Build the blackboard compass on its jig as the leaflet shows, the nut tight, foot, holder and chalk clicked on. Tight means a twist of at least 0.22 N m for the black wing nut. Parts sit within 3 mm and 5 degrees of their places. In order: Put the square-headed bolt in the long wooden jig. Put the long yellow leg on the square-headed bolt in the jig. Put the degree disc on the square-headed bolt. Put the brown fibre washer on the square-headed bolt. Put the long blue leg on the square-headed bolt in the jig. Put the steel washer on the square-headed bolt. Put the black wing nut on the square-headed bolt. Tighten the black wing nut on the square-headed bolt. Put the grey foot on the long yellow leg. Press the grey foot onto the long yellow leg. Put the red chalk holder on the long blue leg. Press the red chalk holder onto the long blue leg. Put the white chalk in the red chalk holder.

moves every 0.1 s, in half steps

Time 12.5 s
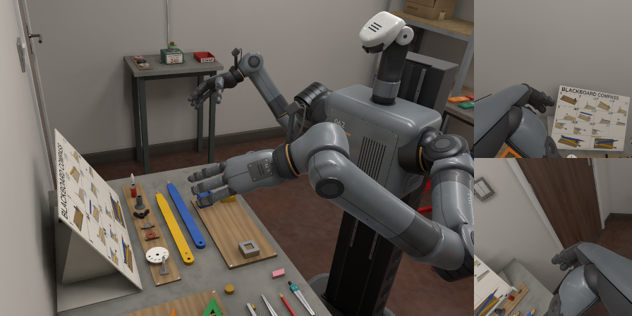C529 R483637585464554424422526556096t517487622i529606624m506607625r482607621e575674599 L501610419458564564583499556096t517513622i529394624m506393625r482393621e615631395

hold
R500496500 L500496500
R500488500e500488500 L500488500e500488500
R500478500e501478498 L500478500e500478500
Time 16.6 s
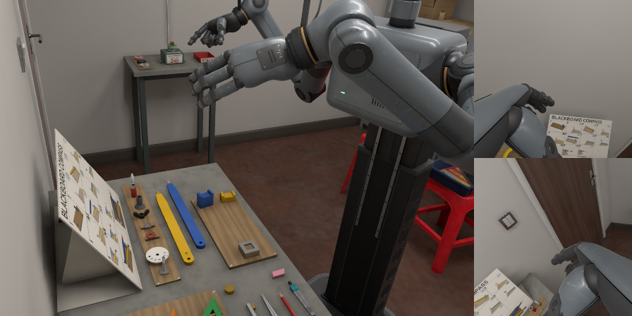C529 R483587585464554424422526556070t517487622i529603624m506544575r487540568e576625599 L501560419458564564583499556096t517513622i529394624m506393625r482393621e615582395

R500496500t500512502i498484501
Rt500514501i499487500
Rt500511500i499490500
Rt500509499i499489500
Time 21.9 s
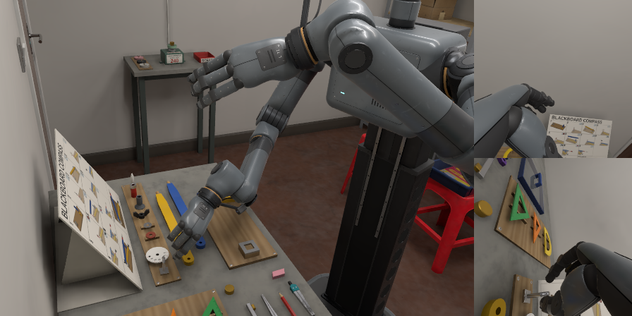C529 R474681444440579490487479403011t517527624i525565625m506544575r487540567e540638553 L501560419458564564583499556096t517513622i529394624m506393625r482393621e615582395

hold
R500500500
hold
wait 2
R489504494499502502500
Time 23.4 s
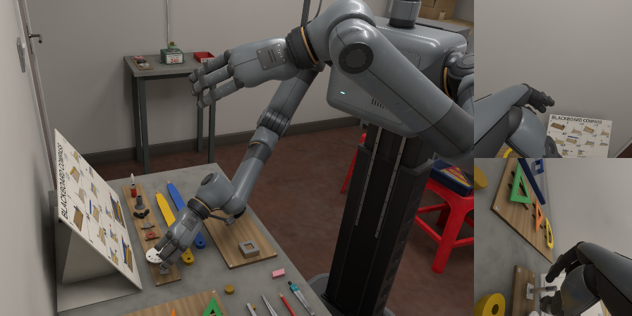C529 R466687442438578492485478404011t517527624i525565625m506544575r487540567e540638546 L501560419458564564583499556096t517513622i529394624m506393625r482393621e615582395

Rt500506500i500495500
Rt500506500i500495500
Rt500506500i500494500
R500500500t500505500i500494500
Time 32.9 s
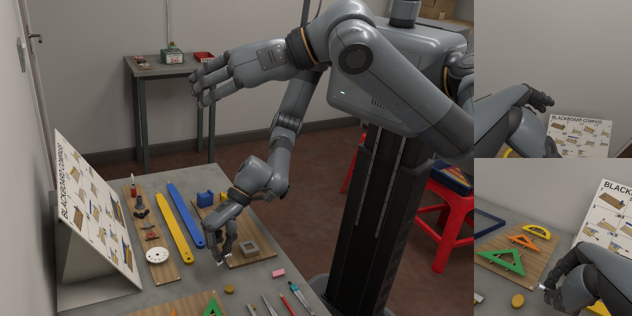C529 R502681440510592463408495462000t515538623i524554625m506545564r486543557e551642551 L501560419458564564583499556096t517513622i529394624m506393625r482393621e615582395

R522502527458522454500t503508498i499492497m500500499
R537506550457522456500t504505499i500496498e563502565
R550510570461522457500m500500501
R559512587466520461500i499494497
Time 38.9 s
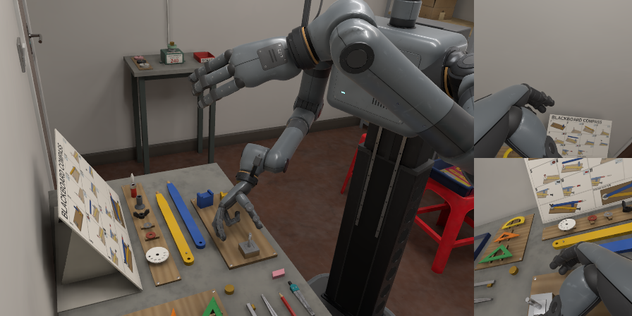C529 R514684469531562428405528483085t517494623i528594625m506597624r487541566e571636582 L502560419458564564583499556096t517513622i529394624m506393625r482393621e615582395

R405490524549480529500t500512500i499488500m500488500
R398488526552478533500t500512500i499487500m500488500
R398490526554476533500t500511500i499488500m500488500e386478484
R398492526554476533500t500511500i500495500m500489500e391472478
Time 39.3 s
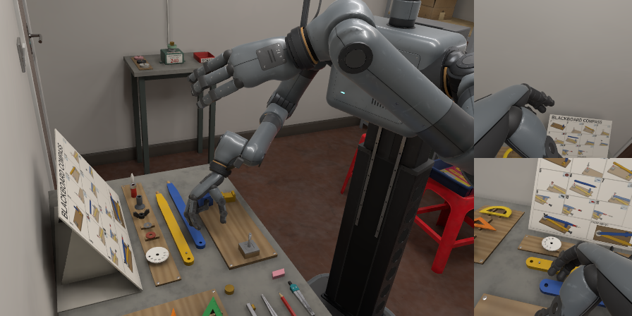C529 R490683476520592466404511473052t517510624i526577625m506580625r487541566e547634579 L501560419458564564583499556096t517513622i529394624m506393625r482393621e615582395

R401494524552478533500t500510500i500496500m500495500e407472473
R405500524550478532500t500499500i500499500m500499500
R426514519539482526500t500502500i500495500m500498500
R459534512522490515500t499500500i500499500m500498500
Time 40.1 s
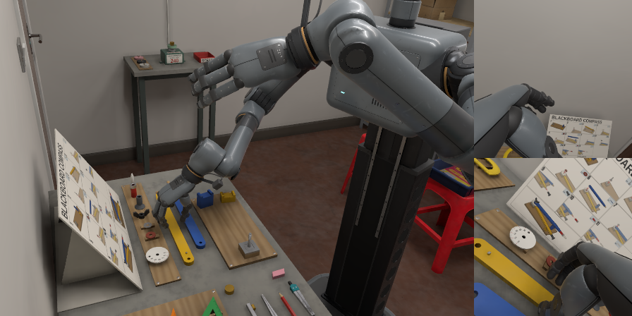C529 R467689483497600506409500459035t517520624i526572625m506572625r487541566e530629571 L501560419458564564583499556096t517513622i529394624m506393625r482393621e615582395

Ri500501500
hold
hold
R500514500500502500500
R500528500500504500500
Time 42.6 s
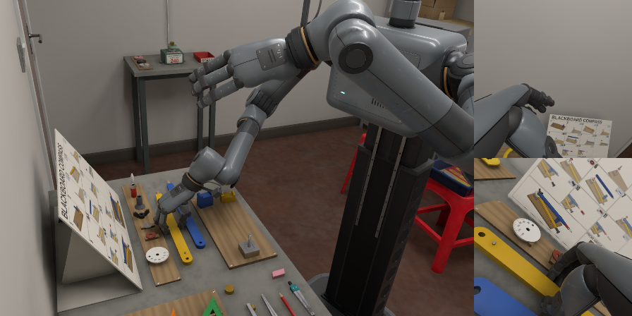C529 R467695484498600506408500461022t517528623i525567624m506567624r487541559e531630570 L501560419458564564583499556096t517513622i529394624m506393625r482393621e615582395

R507458503
R531442508500504500500e503492527
R559436514500506500500r500501498e514494535
R583440519500508500500e530500539
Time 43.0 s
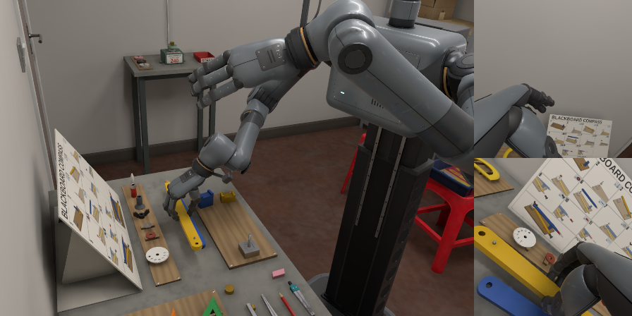C529 R473684485498600506407500463022t517528623i525567624m506567625r487542557e533629575 L501560419458564564583499556096t517513622i529394624m506393625r482393621e615582395

R598446524500510500500
R606454525502510501500
R609460524502510501500
R606468525501510498500
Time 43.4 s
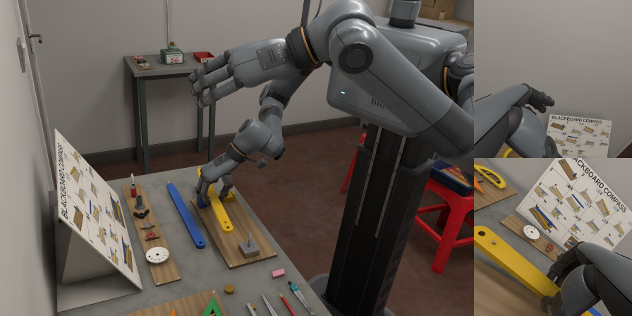C529 R496673490497600506405499470022t517528623i525567624m506567625r486542556e543630583 L501560419458564565583499556096t517513622i529394624m506393625r482393621e615582395

R598480524501510498500e545502523
R575500518
R545516511501504498500
R522514504
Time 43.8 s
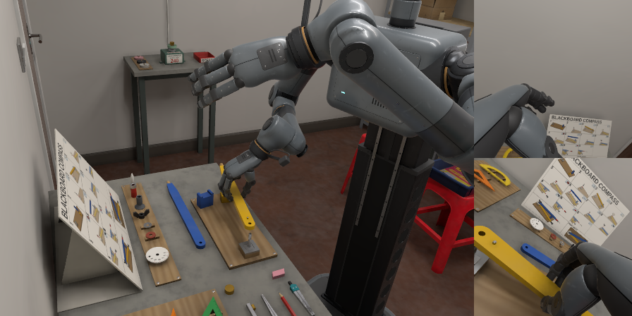C529 R512673495498600506403499475022t517528623i525567624m506567625r486542556e551631587 L502560419458564564583499556096t517513622i529394624m506393625r482393621e615582395

hold
R503502499
hold
hold
hold
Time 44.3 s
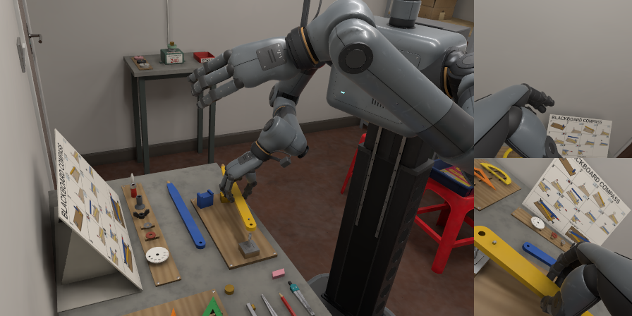C529 R513673495498600506403500475022t517528623i525567624m506567625r486542556e552631587 L501560419458564564583499556096t517513622i529394624m506393625r482393621e615582395

hold
hold
R500504500503500503500
R499508497505500504500
R499510497505500504500
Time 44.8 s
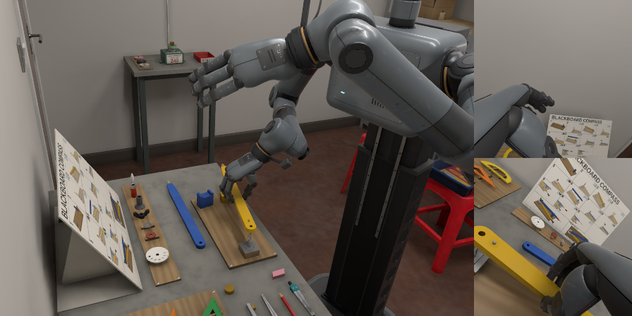C529 R513674495497600507403499475022t517528623i525567624m506567625r486542556e551631586 L501560419458564564583499556096t517513622i529394624m506393625r482393621e615582395

R500510500t504524492
R500512500
R500512500
R502510501
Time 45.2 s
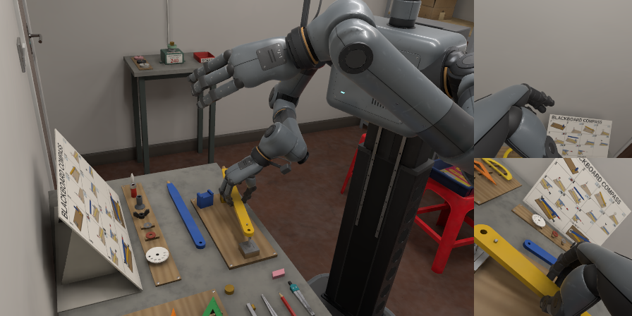C529 R512677494496600509403498475022t518528623i525567624m506566624r486542556e552632586 L501560419458564564583499556096t517513622i529394624m506393625r482393621e615582395

R502510501
R500512500
R500512500
R500510500
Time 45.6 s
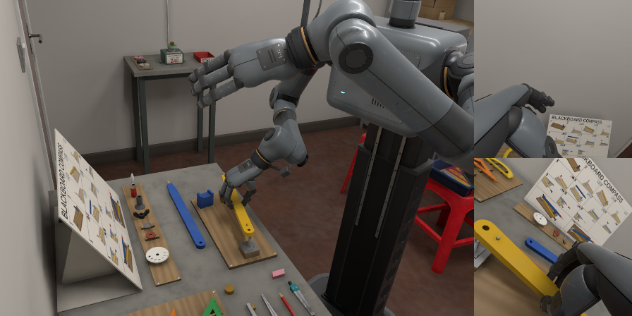C529 R512680494496600509403498475022t518528623i525567624m506566625r486542556e552632586 L501560419458564564583499556096t517513622i529394624m506393625r482393621e615582395

R500510500
R500510500
R500512500
R500512500
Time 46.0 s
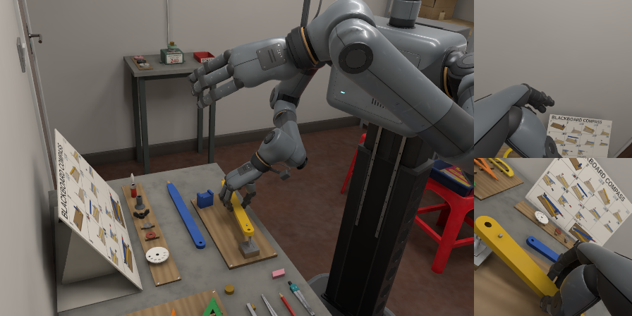C529 R512681494496600509403498475022t518528623i525567624m506566625r486542556e552632586 L501560419458564564583499556096t517513622i529394624m506393625r482393621e615582395

R500498500
R500492500
hold
hold
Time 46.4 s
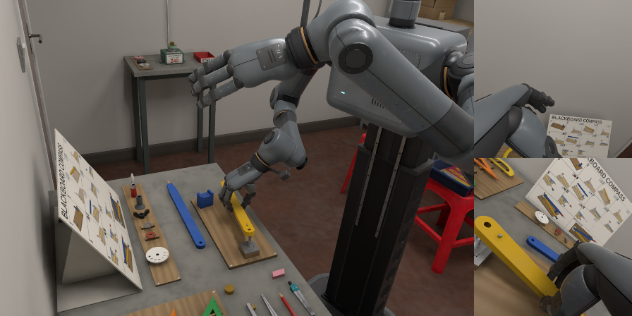C529 R512682494496600509403498475022t517528623i525567624m506566625r486542556e552632586 L501560419458564564583499556096t517513622i529394624m506393625r482393621e615582395

hold
hold
R502494501
R502492501
R500494500
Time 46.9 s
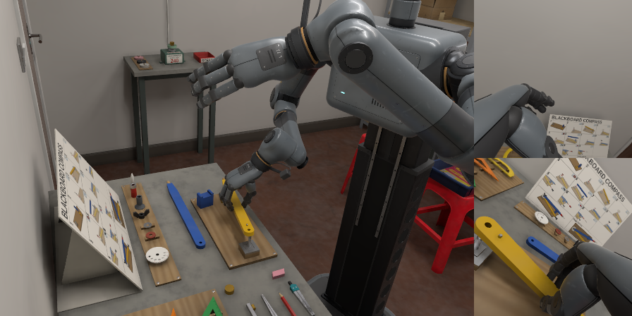C529 R513681494496600509403498475022t518528623i525567624m506566624r486542556e552632586 L501560419458564564583499556096t517513622i529394624m506393625r482393621e615582395

hold
hold
Rt502525492
hold
hold
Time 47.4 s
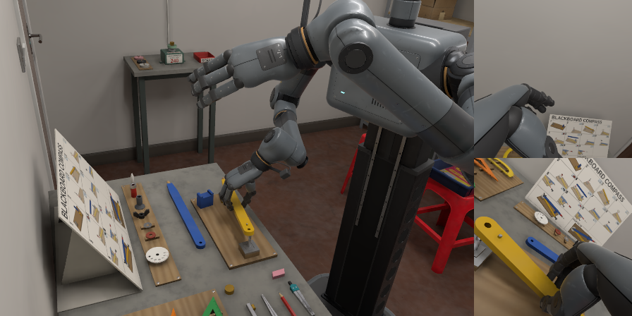C529 R512681494496600509403498475022t517528623i525567624m506566624r486542556e552632586 L501560419458564564583499556096t517513622i529394624m506393625r482393621e615582395

R500498500504500501500
R503498499511498504500
R503500497515496506500m500487494
R501500496517496506500
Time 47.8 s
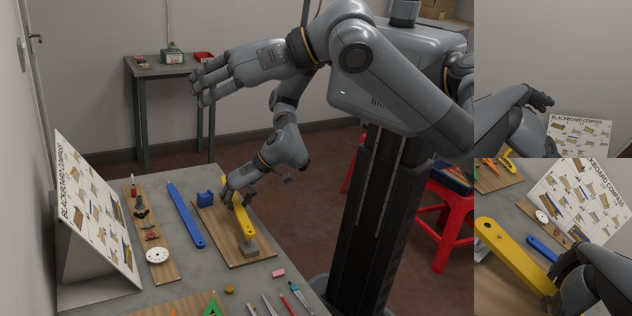C529 R513680494492598517404497473022t517528623i525566624m506566624r486542556e551633583 L501560419458564564583499556096t517513622i529394624m506393625r482393621e615582395

R501502498513496505500
R500506500
R500510500
R502512501
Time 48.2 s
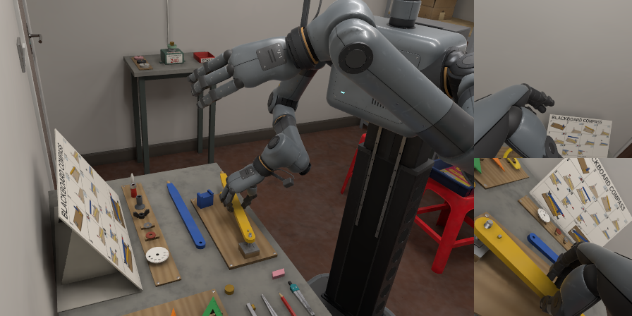C529 R513682494491597521404497472022t517528624i525566624m506566624r486542556e550634581 L501560419458564564583499556096t517513622i529394624m506393625r482393621e615582395

R502512501
R500510500
R500510500
R500510500
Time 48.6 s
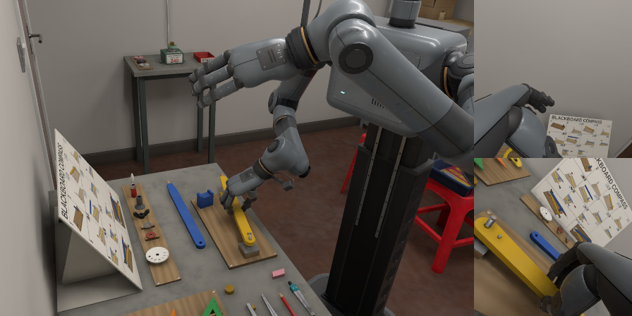C529 R513685494491597521404497472022t517528624i525566624m506566624r486542556e551634581 L501560419458564564583499556096t517513622i529394624m506393625r482393621e615582395

R500510500
R500510500
R500510500
R500510500
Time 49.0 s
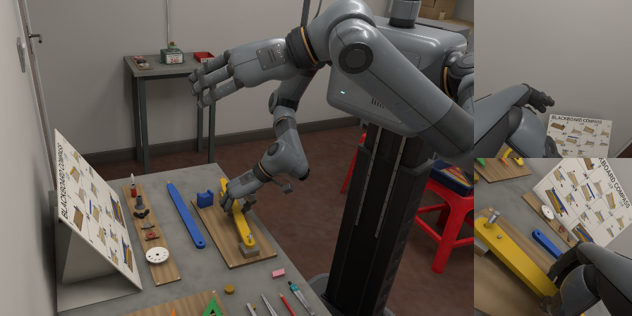C529 R513687494491597521404497472022t517528624i525566624m506566624r486542556e551634581 L501560419458564564583499556096t517513622i529394624m506393625r482393621e615582395

R500510500
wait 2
Rt501523492m500488495
Rt500512497i500494499m500494498
Rt501500500i500501500m500499500
R499498502t500499500m500501500
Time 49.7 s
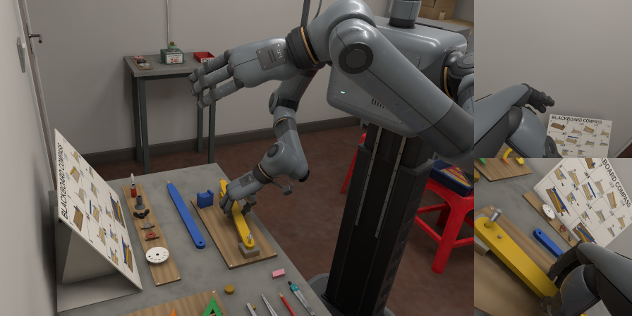C529 R513688494491597521404497472023t517527624i525567624m506566624r486542556e551634581 L501560419458564564583499556096t517513622i529394624m506393625r482393621e615582395

R500494500t500499500i500502500m500502500
R498480495500498500500t500499500i500502500m500502500
R489468485500494500500t500497500i500503500m500503500e479498492
R463474467501486498500t500491500i501509500m500508500r500499504
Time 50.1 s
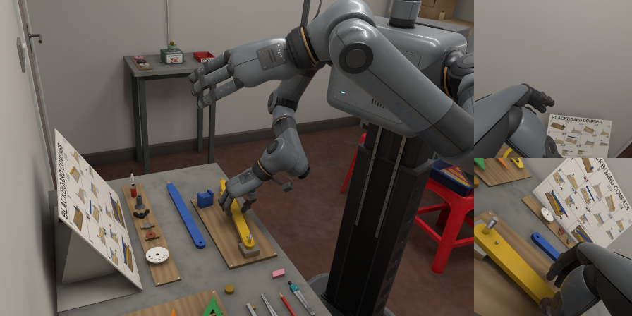C529 R512684493490597521405497470028t517525624i526570624m506569625r486542556e549634580 L502560419458564564583499556096t517513622i529394624m506393625r482393621e615582395

R439484447500476496500t500486500i501514500m500514500r500499505
R422492434498468493500t500483500i502517500m500517500r500500506
R413496431496462494500t500486500i501513500m500514500r500499506e430482465
R409496429494456493500r500499505e425474467
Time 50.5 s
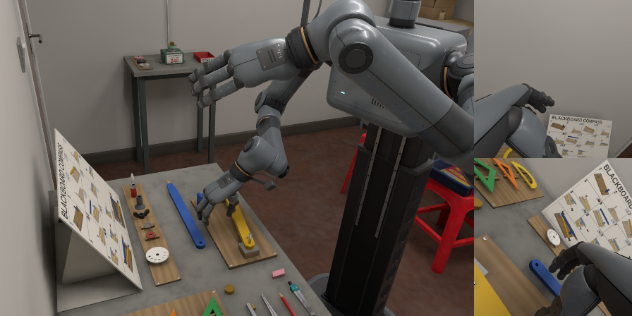C529 R498682481490598519412500452059t517510624i527586625m506584625r487542562e537632573 L501560419458564564583499556096t517513622i529394624m506393625r482393621e615582395

R409496431495450492500e425468467
R412498434495446492500r500500502e425460465
R413498435493442491500r500500501
R417496443493440489500
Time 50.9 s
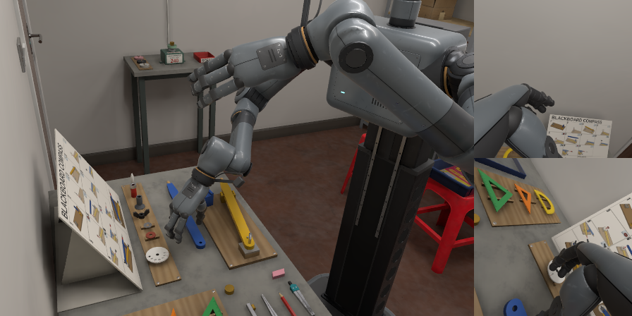C529 R476681464491599511441504419070t517504624i528590625m506590625r487541566e520624564 L501560419457564564583499556096t517513622i529394624m506393625r482393621e615582395

R426496453493440489500
R438496461493440491500
R449496472493440491500
R464502488493442489500
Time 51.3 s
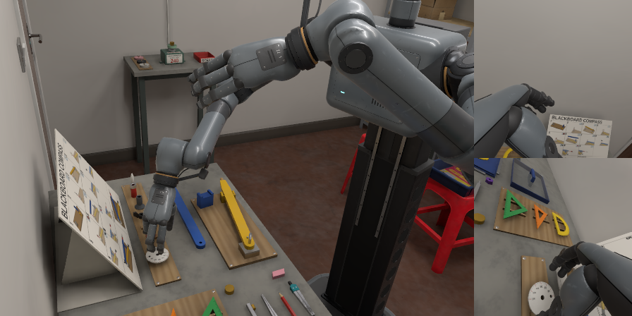C529 R463681455495600505477504403070t517504624i528590625m506590625r487541566e507611553 L501560419458564564583499556096t517513622i529394624m506393625r482393621e615582395

R481512499495450492500
R495528502496468494500
R499538502497484497500
R502528501
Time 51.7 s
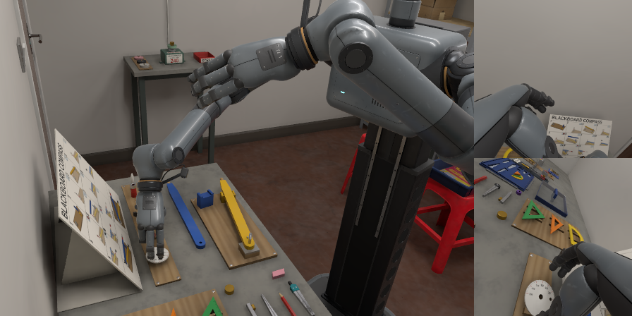C529 R460686454500600501509501400070t517503624i528590625m506590625r487541566e505610545 L501560419458564564583499556096t517513622i529394624m506393625r482393621e615582395

hold
R499502502
R499500502
hold
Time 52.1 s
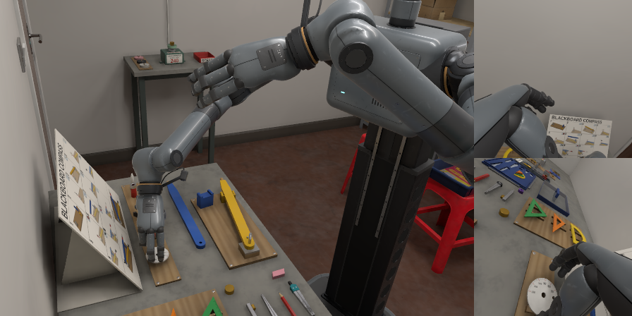C529 R460688455500600501510501400070t517503624i528590625m506590625r487541566e506610544 L501560419458564564583499556096t517513622i529394624m506393625r482393621e615582395

hold
hold
R500514500501502503500
R500528500
R500532500
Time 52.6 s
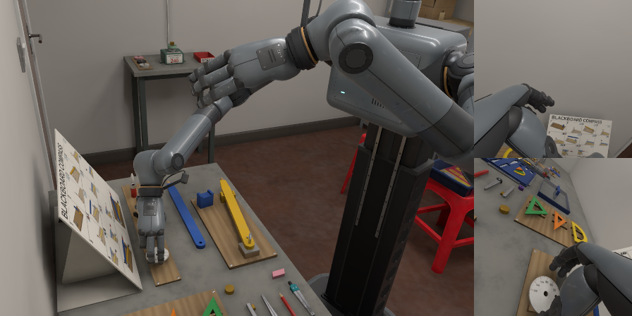C529 R460691455499600501509502400070t517503624i528590625m506590625r487541566e506611543 L501560419458564564583499556096t517513622i529394624m506393625r482393621e615582395

R498528499499500502500
R498516499
hold
hold
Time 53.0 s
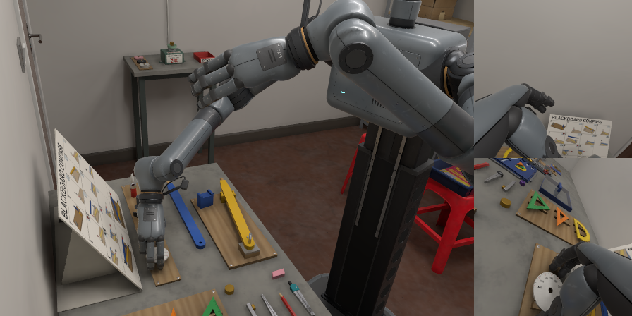C529 R459694454498600501509501400070t517503624i528590625m506589624r487541566e507612541 L501560419458564564583499556096t517513622i529394624m506393625r482393621e615582395

Rm500501500
R502502501t500502500i500496500m500497500
Rt500504500i499494500m500495500
R501502503
Rt500504500i499494500m500495500
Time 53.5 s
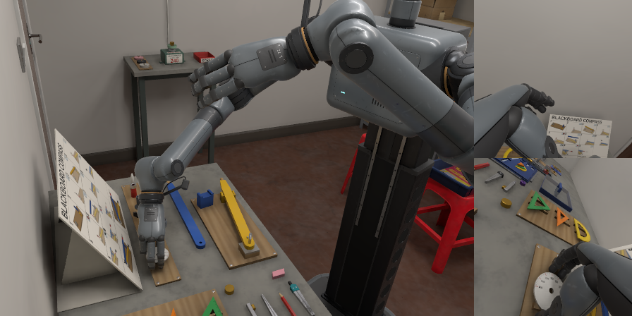C529 R460694454498600501509501400063t517506624i527585625m506587624r487541566e507612542 L501560419458564564583499556096t517513622i529394624m506393625r482393621e615582395

Rt500504500i499495500m500495500
Ri499495500m500495500
Rt500504500i500495500m500495500
Rt500499500m500495500
Rt499500500i500499500m500500501
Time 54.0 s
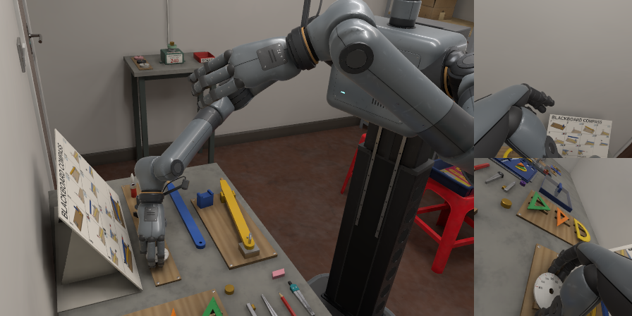C529 R460694455498600501509501400056t517509624i527582625m506581624r487541566e507612542 L502560419458564564583499556096t517513622i529394624m506393625r482393621e615582395

R500500500t500505500i500499500m500499500r500500499
R500482500500502500500t500510500i500497500m500498500r500500497
R502460494500508500500t501511499m500497499
R509442478502528501500i500495500m500495499r500500497
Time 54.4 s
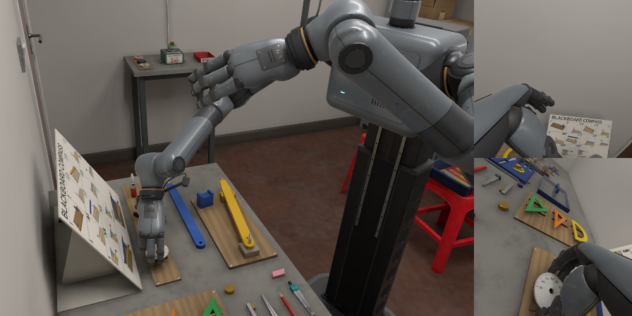C529 R460690454498600501506501400054t517511624i527581625m506581625r487541564e506611545 L501560419458564564583499556096t517513622i529394624m506393625r482393621e615582395

R521436463502546501500m500494499r500500497
R536444460500558500500i500494500
R549458467498564499500r500500497
R558468477497566501500
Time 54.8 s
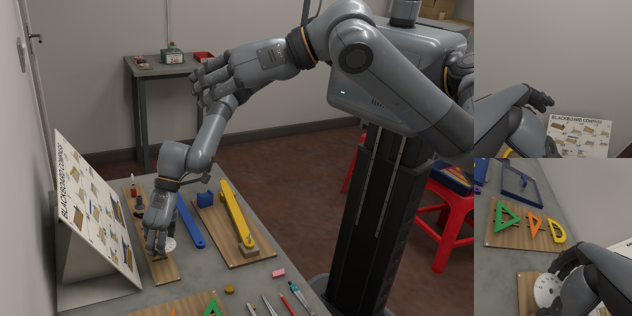C529 R466679447498600502472502404054t517510623i527581625m506580625r487541561e508614550 L501560419458564564583499556096t517513622i529394624m506393625r482393621e615582395

R564472490499568502500t500510500r500500497
R573478500500568500500
R579480506500568500500
R584486515499566502500m500496499r500501499
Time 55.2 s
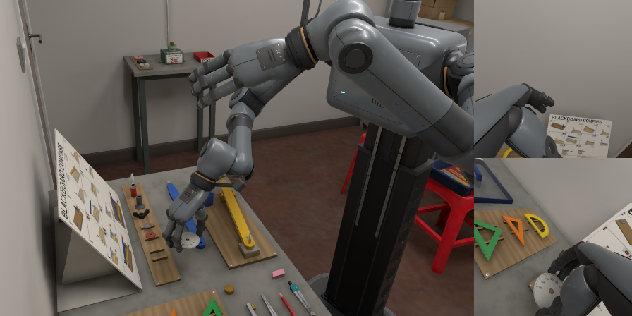C529 R483673446499600501424500435054t517510624i527580625m506580625r487541558e519625551 L501560419458564564583499556096t517513622i529394624m506393625r482393621e615582395

R591492524499566502500
R600498534500566500500
R606504542503564499500t501510499m500495499r500501499
R606512549503558499500
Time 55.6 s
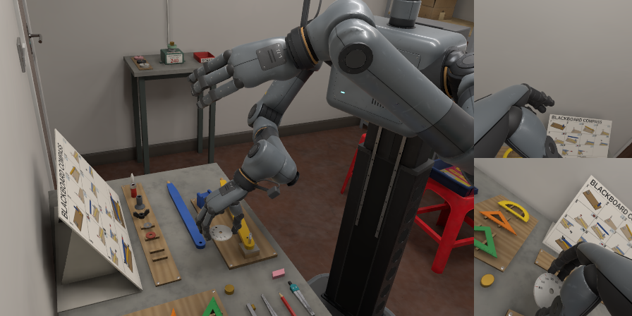C529 R504672453498600500402498478054t517510624i527580625m506580624r487542557e535636548 L501560419458564564583499556096t517513622i529394624m506393625r482393621e615582395

R597518550503548499500e566528501
R574526541503534499500
R548530527503522499500
R523522513503512499500
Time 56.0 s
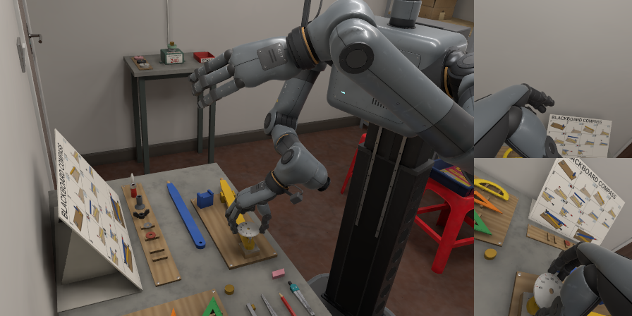C529 R519675461498600500400498504054t517510623i527580625m506580624r486542557e547640549 L502560419458564564583499556096t517513622i529394624m506393625r482393621e615582395

hold
R502502501
hold
hold
hold
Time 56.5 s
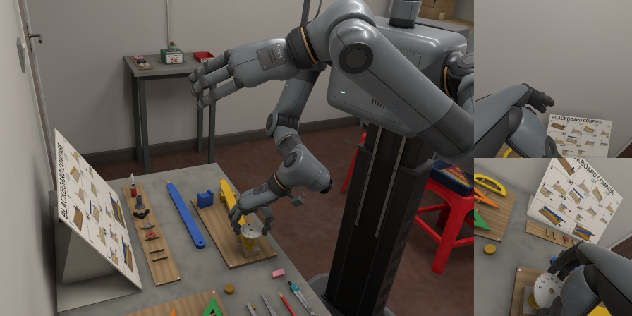C529 R521677462498600501400498507054t517510623i527580625m506580624r486542557e548641549 L501560419458564564583499556096t517513622i529394624m506393625r482393621e615582395

hold
R500502500500498500500
R500504500498494499500
R500506500498494499500
R500508500t502510500
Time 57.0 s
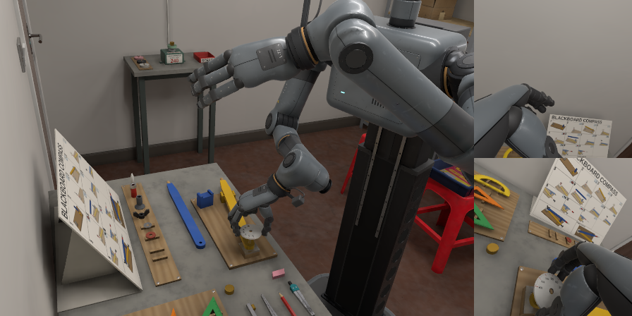C529 R521678462499600500400499504054t517510623i527580625m506580624r486542557e547640550 L501560419458564564583499556096t517513622i529394624m506393625r482393621e615582395

R500510500
R500512500
R500512500
R500510500
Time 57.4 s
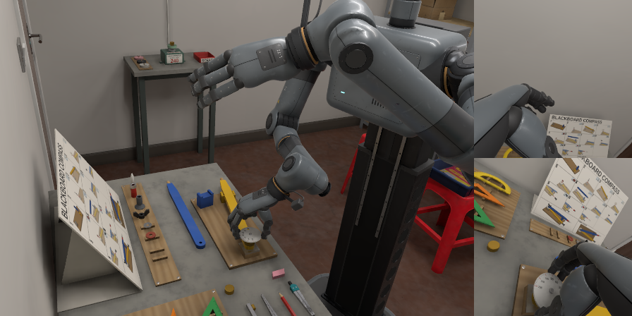C529 R521681462499600500400499504054t518510624i527581625m506580624r486542557e547641551 L501560419458564564583499556096t517513622i529394624m506393625r482393621e615582395

R500510500
R502512501
R502512501
R500510500
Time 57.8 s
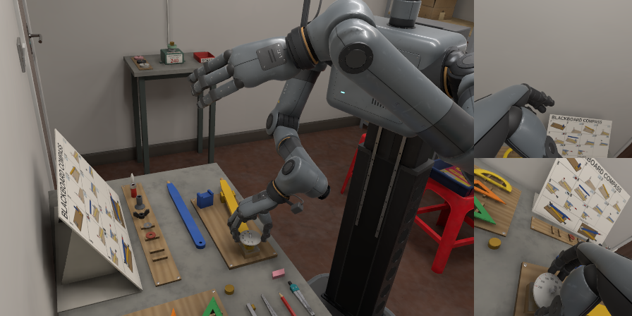C529 R521683462499600500400499504054t518510624i527581625m506580624r486542557e548641551 L501560419458564564583499556096t517513622i529394624m506393625r482393621e615582395

R500510500
R500512500
R500512500
R500510500t500510499
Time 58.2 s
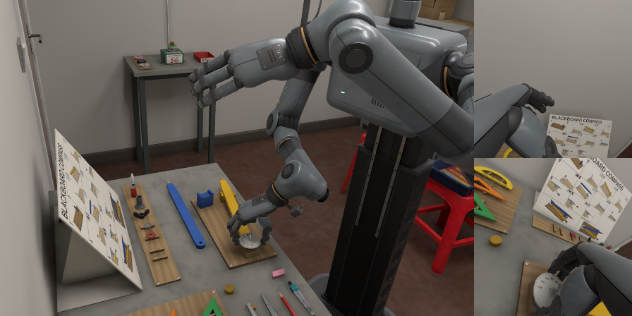C529 R521686462499600500400499504054t518510624i527581625m506580624r486542557e548641551 L501560419458564564583499556096t517513622i529394624m506393625r482393621e615582395

R502510501
R502512501
R500508500
hold
hold
